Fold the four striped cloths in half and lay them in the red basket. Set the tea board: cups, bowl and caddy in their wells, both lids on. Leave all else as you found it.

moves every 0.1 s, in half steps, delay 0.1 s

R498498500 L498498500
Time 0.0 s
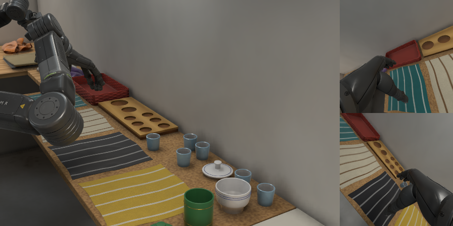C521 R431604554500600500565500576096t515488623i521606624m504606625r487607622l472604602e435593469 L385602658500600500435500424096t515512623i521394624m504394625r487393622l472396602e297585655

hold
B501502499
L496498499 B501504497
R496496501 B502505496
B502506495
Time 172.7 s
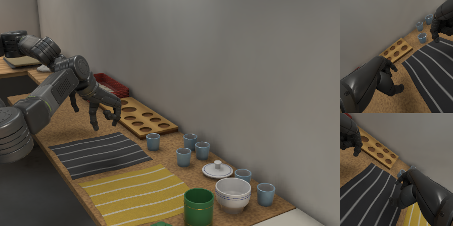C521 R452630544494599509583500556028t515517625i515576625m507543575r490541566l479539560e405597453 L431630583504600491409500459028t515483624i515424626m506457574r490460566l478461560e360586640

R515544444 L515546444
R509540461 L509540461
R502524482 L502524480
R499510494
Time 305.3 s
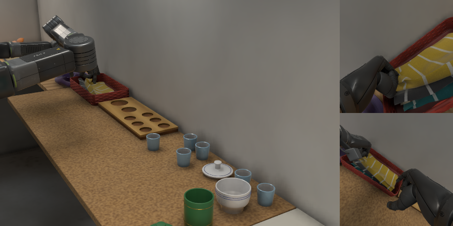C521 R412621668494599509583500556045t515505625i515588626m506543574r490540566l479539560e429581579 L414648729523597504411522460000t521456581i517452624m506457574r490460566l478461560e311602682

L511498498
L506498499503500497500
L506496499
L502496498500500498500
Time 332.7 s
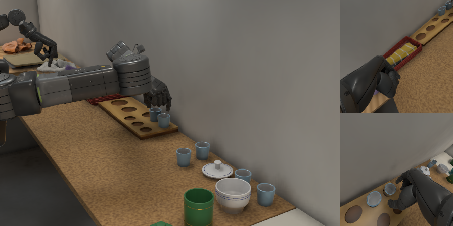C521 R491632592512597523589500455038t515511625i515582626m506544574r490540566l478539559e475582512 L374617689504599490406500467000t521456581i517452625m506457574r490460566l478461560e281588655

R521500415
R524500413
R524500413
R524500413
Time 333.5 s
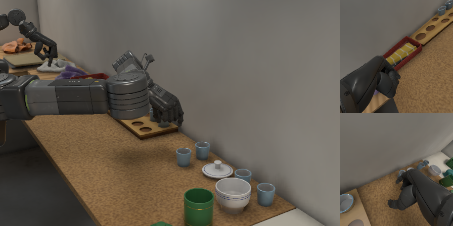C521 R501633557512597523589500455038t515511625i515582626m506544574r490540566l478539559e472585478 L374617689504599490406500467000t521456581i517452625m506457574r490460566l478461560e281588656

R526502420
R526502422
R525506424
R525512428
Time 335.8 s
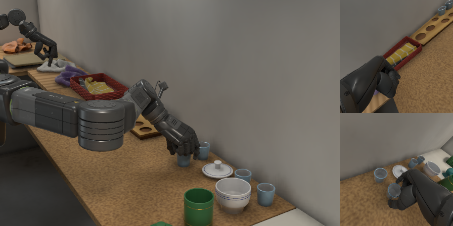C521 R509646533512597523589500455036t515511625i515581626m506544574r490540566l478539559e462591456 L374617689503599490406500467000t521456581i517452625m506457574r490460566l478461560e281588656

hold
Rt500504500i500494500
Rt500504500i500494500
Ri500493500
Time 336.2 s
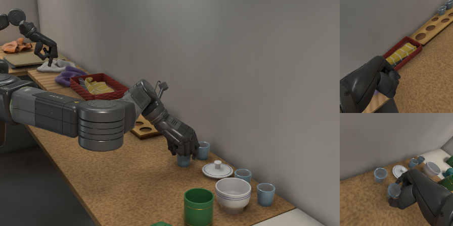C521 R509646533511597523589500455028t515516625i515576626m506544574r490540566l478539559e462591456 L374617689503599490406500467000t521456581i517452625m506457574r490460566l478461560e281588656

Rt500504500i500492500
Rt500504500i500495500
Rt500504499i501495498
Rt500508498i501491497m500500498r500500498l500500498
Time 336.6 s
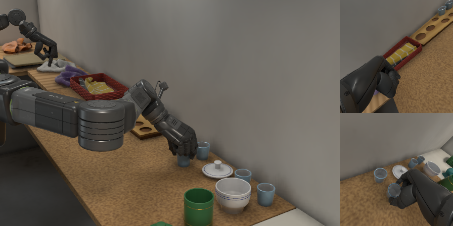C521 R509646533511597523589500455024t515518625i515571626m506544574r490540566l478539559e462591456 L374617689503599490406500467000t521456581i517452625m506457574r490460566l478461560e281588656

Rt500513498i501487497m500500497r500500497l501500497
Rm500500497r500500497
Rm500500497r500500497l501501498
Rt501512498m500500497r500500497l501500498
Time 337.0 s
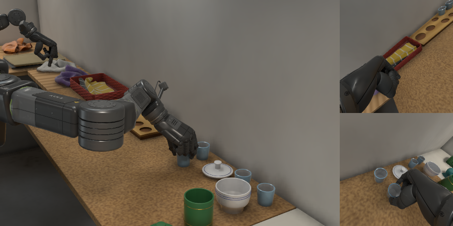C521 R509646533511597523589500455023t515519625i515570626m507544570r490540562l479540556e462591456 L375617689503599490406500467000t521456581i517452625m506457574r490460566l478461560e281588656

Rm500500497r500500497l500500498
hold
Rm500500497r500501497l500500498
R498494498
R498480500m500500497r500501498l500501498
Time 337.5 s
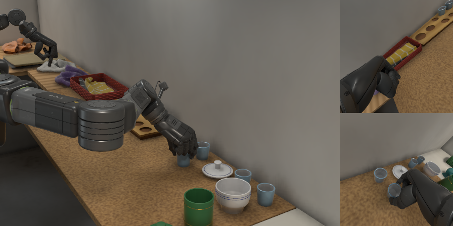C521 R509646533511597523589500455023t515519624i515570626m507544566r490541558l479540553e462591456 L374617689503599490406500467000t521456581i517452625m506457574r490460566l478461560e281588656

R498466502
R493454513500502498500m500501498r499501498l500501499
R484454525
R473460547e526482541
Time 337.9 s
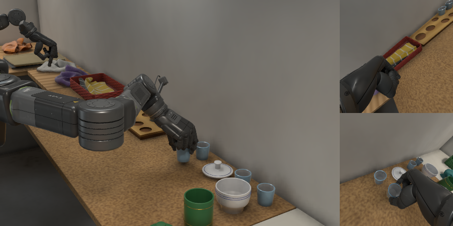C521 R509639534512596523589500455024t515519624i515570626m507544563r490541557l478541552e463590458 L374617689503599490406500467000t521456581i517452625m506457574r490460566l478461560e281588656

R465472564r500502499l500501499e532478557
R461480571
R462488567
R463492565
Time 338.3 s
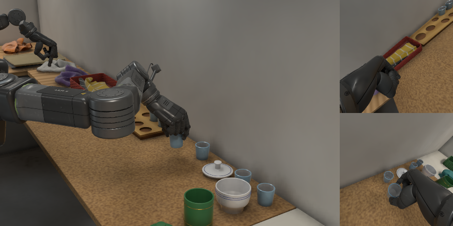C521 R501634548513597523589499454024t515519624i515570626m507545563r490543556l478542551e469587469 L375617689503599490406500467000t521456581i517452625m506457574r490460566l478461560e281588656

R463494565
R460496567
R460496567
R462496567e517486578
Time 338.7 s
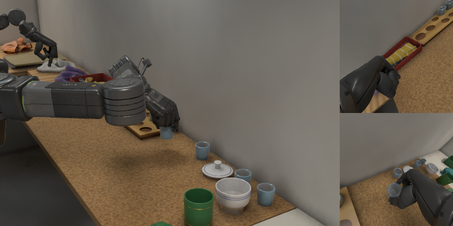C521 R495634559512596523589499454024t515519624i515570626m507545563r490543556l478542551e474585483 L374617689503599490406500467000t521456581i517452625m506457574r490460566l478461560e281588655

R463496565e513484577
R463496565
R462496567
R462498567
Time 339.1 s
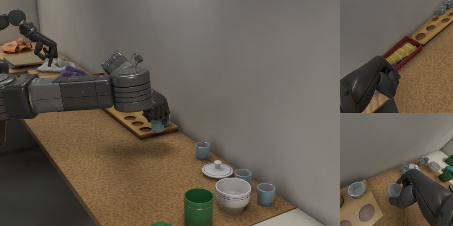C521 R488634573513597523589499454024t515519624i515570626m507545563r490543556l478542551e476583499 L374617689503599490406500467000t521456581i517452625m506457574r490460566l478461560e281588656

R463498565e498486580
R461498565e490464582
R460496567500498500500e483454584
R462496567e482466580
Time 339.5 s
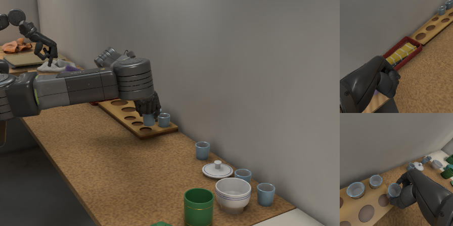C521 R480634586512597523589499454024t515519624i515570626m507545563r490543556l478542551e474577515 L374617689503599490406500467000t521456581i517452625m506457574r490460566l478461560e281588655

R465498566e478474579
R469498565e475474576
R472496568
R476500570
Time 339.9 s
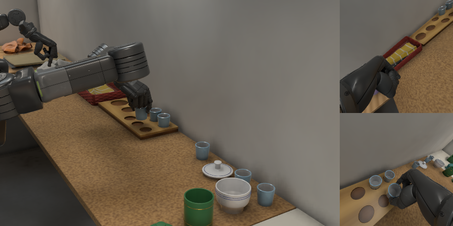C521 R473634601512597523589499455024t515519624i515570626m507545563r490543556l478542551e470573529 L374617689503599490406500467000t521456581i517452625m506457574r490460566l478461560e281588656

R479498575
R496500573
R512502566
R534506557
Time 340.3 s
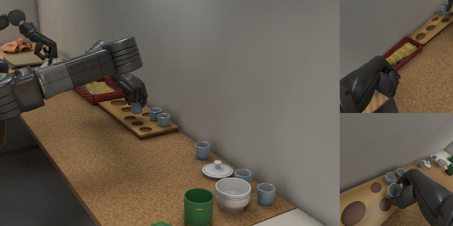C521 R472634616512597522589499455024t515519624i515570626m507545563r490543556l478542551e464574542 L374617689504599490406500467000t521456581i517452625m506457574r490460566l478461560e281588656

R544510551
R540520534
R525524516
R512516503
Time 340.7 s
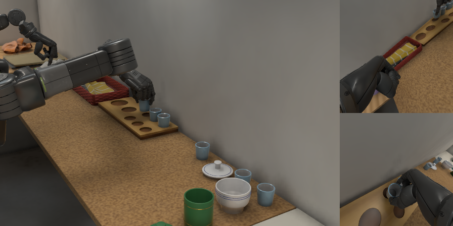C521 R478637623512597522589499455024t515519624i515570626m507545563r490543556l478542551e462578547 L374617689504599490406500467000t521456581i517452625m506457574r490460566l478461560e281588656

R505506497
hold
hold
hold
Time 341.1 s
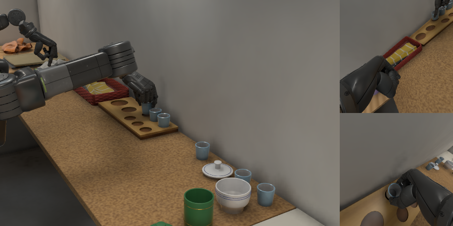C521 R479639624512597523589499455024t515519624i515570626m507545563r490543556l478542551e462578547 L374617689504599490406500467000t521456581i517452625m506457574r490460566l478461560e281588655

R500500498
R500504498
R501508496
R499510496502500502500
R498510498
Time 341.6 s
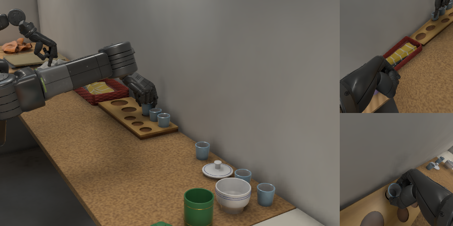C521 R479640624512597523589499455024t515519624i515570626m507545563r490543556l478542551e462579547 L374617689504599490406500467000t521456581i517452625m506457574r490460566l478461560e281588655

R498510498
R500510498
R500508498
hold
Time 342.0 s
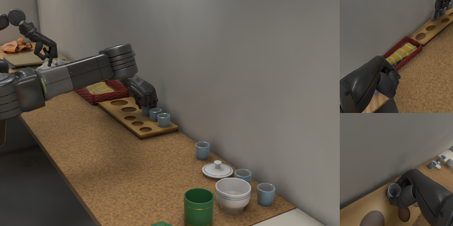C521 R479643624511597523589501455024t515519624i515570626m507545563r490543556l478542551e462580547 L374617689504599490406500467000t521456581i517452625m506457574r490460566l478461560e281588655

R500498498
hold
hold
hold
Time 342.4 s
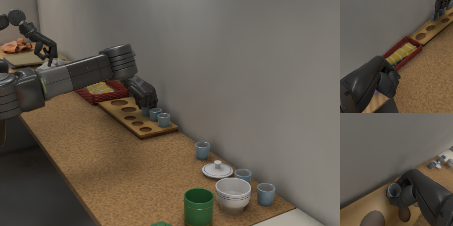C521 R479642624511597523589501455026t515518625i514572626m507545563r490543556l478542551e462580547 L374617689504599490406500467000t521456581i517452625m506457574r490460566l478461560e281588656

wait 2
Rt500507499i501493499
Rt500501500i500499500
Rt500499500i500501500
Rt500499500i500501500
Rt500498500i500502500
Rt500497500i500502500
Rt500493500i500509500m500499503r500498502l500499502
Rt500495500m500499507r500499504
Rt500498500m500498507r500498507l501498506
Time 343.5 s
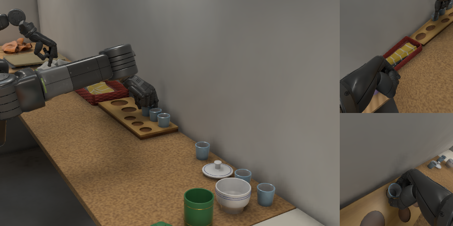C521 R479643624511597523589501455035t515512625i514580626m507544566r490542558l478541552e462580548 L374617689504599490406500467000t521456581i517452625m506457574r490460566l478461560e281588655

Rm500500506l501499503
Rm500500504r500500504l501498503
Rm500501503r500500502l501499503
Rr500500502
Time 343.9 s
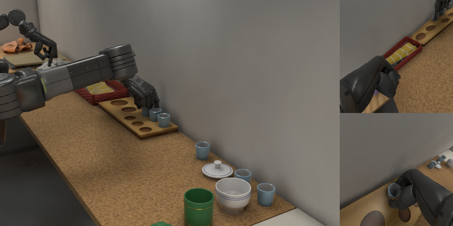C521 R479643624511597523589501455036t515512624i514581626m507543573r490541564l479539557e462580548 L374617689504599490406500467000t521456581i517452625m506457574r490460566l478461560e281588655

Rr500500502
Rr500500502l500500501
R499496496t500499500i500502500r500499501
R499482496
R501464496500500498500
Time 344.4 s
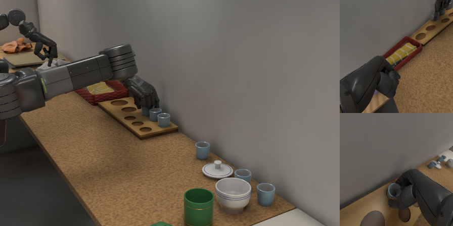C521 R479642624511597523589500455037t515511625i514583626m507544574r490540566l479539559e462580547 L374617689504599490406500467000t521456581i517452625m506457574r490460566l478461560e281588655

R505448487
R511444470
R520454447
R528474430
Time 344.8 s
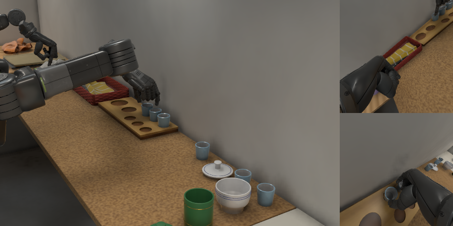C521 R481632619512596524589500455038t515511624i514583626m507544574r490540566l479539559e465574542 L374617689504599490406500467000t521456581i517452625m506457574r490460566l478461560e281588655

R535490420
R539494419
R539494419
R539496419
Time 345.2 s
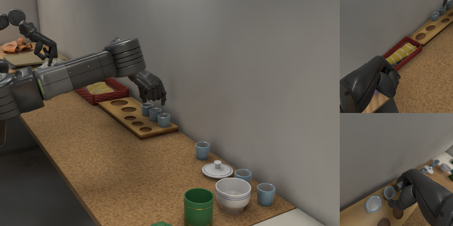C521 R488631604512596524589500455038t515511624i514583626m507544574r490540566l479539559e471573526 L374617689504599490406500467000t521456581i517452625m506457574r490460566l478461560e281588655

R539496419
R541498419
R543498419
R543500419
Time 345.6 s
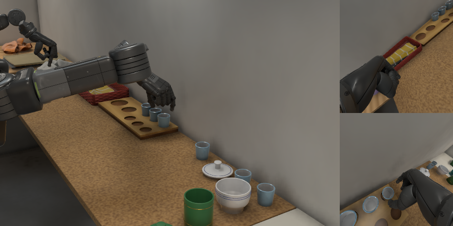C521 R495631590512596524589500455038t515511624i514583626m507544574r490540566l479539559e474574510 L374617689504599490406500467000t521456581i517452625m506457574r490460566l478461560e281588655

R545500420
R545500420
R545502420
R545502420e494510429
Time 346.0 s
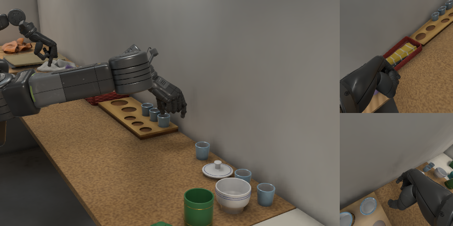C521 R504631575512596524589500455038t515511624i514583626m507544574r490540566l479539559e475576494 L374617689504599490406500467000t521456581i517452625m506457574r490460566l478461560e281588655

R544504422e490508428
R546504422
R545504426
R545506428
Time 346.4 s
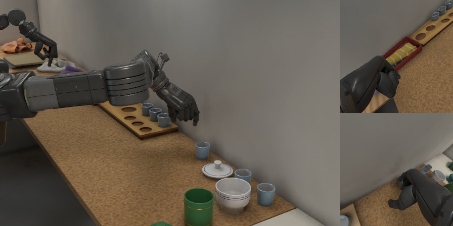C521 R514632558512596524589500455038t515511624i514583626m507544574r490540566l479539559e472578480 L374617689504599490406500467000t521456581i517452625m506457574r490460566l478461560e281588656

R544510432
R542516434
R535520444
R526524459
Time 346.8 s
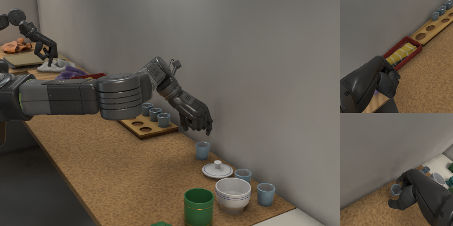C521 R522635546512596524589500455038t515511624i514583626m507544574r490540566l479539559e469582471 L374617689503599490406500467000t521456581i517452625m506457574r490460566l478461560e281588656

R515518477
hold
hold
hold
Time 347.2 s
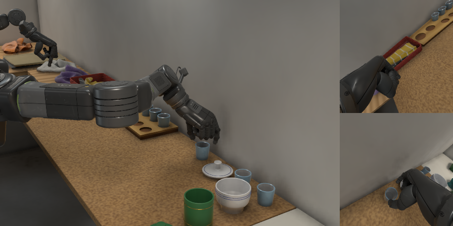C521 R525638543512596523589500455038t515511624i514583626m507544574r490540566l479539559e469584469 L375617689503599490406500467000t521456581i517452625m506457574r490460566l478461560e281588656

hold
R498512500
R496528501
R496538501
R496536501498500500500
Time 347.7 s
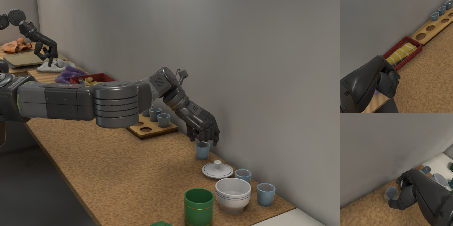C521 R524643543512596523589500455038t515511624i514583626m507544574r490540566l479539559e469585469 L374617689503599490406500467000t521456581i517452625m506457574r490460566l478461560e281588656

R498522500
hold
hold
hold
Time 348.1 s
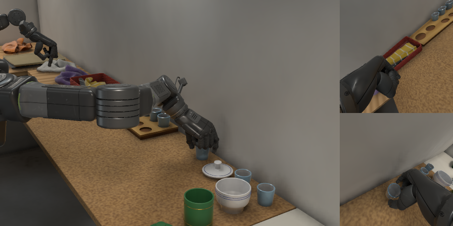C521 R524646543512597523589499455037t515511624i514583626m507544574r490540566l479539559e469585470 L374617689503599490406500467000t521456581i517452625m506457574r490460566l478461560e281588656

hold
Rt500503500i500499500
R498498500t500505500i500497500
hold
Rt500504500i500496500
Rt500504500i500495500
Ri500494500
